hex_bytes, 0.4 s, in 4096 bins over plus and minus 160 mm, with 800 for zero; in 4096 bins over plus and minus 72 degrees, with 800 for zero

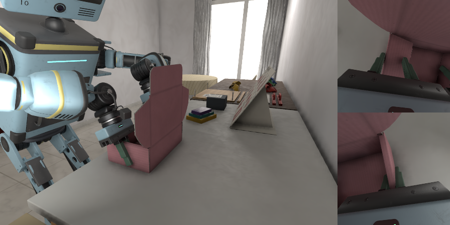R -117 306 506, 41 89 -21, -45 0 -89, 9. L -19 246 700, 39 90 -19, -45 0 -89, 48. Base. Camera 331, 0 30 96, 100 0 0

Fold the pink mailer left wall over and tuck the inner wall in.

800800800800800800FFF77B7839427FF82A7FABDE800800800
